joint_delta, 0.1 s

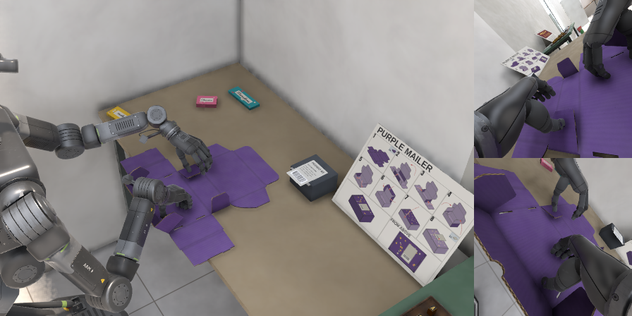R joints 21 14 -33 110 15 -81 14, 447 -58 797, 1 0 -100, 91 42 1, 57, tips 15 12 125, 21 83 125, 4 84 125, -12 84 122, -28 85 109. L joints 44 12 -24 62 75 -64 -62, 593 44 826, 15 -37 -92, -34 85 -40, 56, tips 16 -12 125, 21 -83 126, 4 -83 125, -12 -83 122, -27 -86 109. Torso joints 290. Base. Camera -50 -1238 2166, 40 63 -67, 84 -54 0

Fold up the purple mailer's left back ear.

R496502499494501507497503t500498501i499500500m500502501r500500500 L560512484449519415471501t500501500r500500500 B500500500
